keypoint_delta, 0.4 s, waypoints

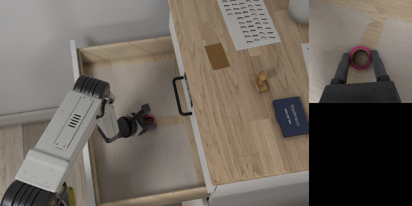R 1 1493 710, 64 60 48, 60 0 -80, 42. Camera 1517, 1 89 46, 100 -1 0

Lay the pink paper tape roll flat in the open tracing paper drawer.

R500509500506500492494500508
